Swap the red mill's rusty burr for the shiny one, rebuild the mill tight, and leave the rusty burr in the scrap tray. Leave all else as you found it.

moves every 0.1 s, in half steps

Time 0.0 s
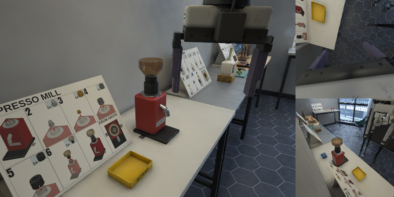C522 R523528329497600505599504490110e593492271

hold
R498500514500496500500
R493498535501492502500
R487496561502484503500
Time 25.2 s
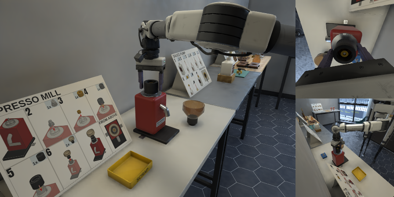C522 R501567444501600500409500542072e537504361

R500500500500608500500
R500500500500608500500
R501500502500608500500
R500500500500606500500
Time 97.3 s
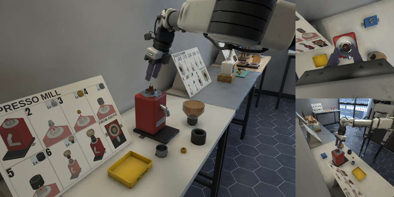C522 R501556445473594521561500580038e537499344

hold
hold
R500518500500500500497
R499534498
R499542498
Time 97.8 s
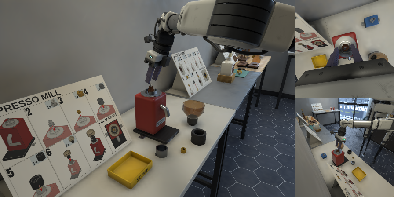C522 R501558445473594521561500580038e537501344

R499540498
R500532500
R500522500
hold
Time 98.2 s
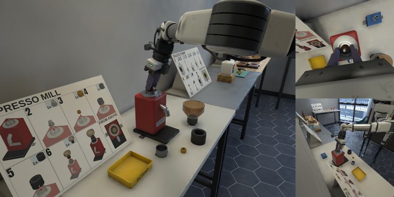C522 R501566445473594521560500580035e536504344

hold
hold
R500500500500500500494
hold
hold
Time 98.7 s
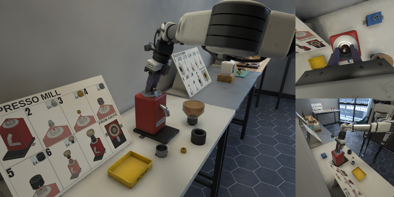C522 R501566445473594521560500580030e536504344

hold
R500500500500500500494
hold
R500500500500500500494
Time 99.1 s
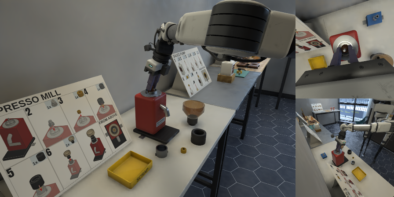C522 R501566445473594521560500580023e536504344

hold
R500502500500500500494
hold
hold
R500502500500500500494
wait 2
R500488500
R500474500
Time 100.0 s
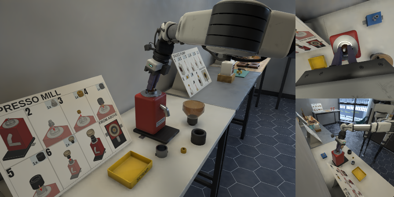C522 R501565445473594521561500580017e536504344

R500462500
R500460500
R500460500
R499460498500498500500
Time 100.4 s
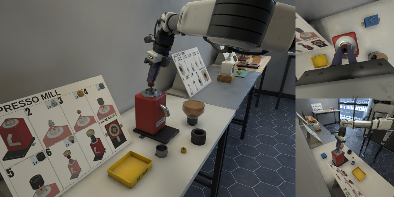C522 R501557445473594521561500580017e537500344

R496456483500496500500
R490452465500492500500
R480466433499488498500
R475486405499488498500
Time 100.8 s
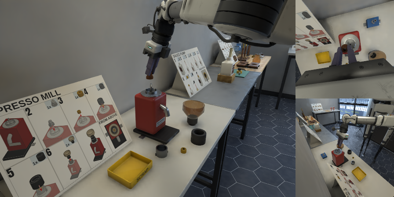C522 R500549440472594520557500582017e539495338

R470500391499488498500
R469502390500488500500
R470502391500488500500
R472502390499486498500
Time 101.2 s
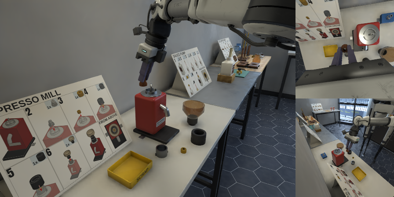C522 R492549414470594517549500587017e544495320

R472510390499486498500e528512429
R471520393500486500500e529518430
R472536398500484500500e528522439
R473552406498484501500
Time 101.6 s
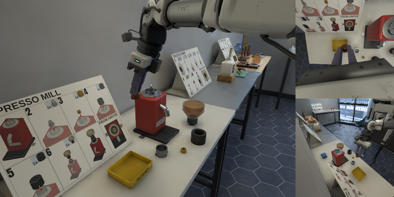C522 R486553392469594513539499592017e550498305

R480576426498484501500
R486592449500484500500
R493604473500484500500
R498610490500486500500
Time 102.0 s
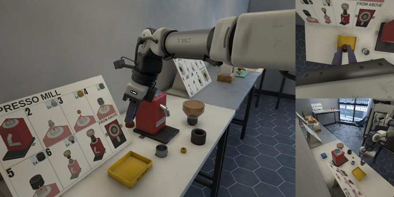C522 R483571380468594509528500596017e552507299

R499610498500488503500
R500604500500490503500
R503584500500492500500
R502562499
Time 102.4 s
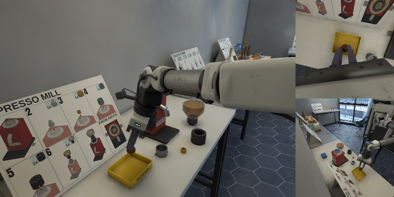C522 R483593380467594507520500598017e550517301

R500540500
R500524500
R500510500
hold
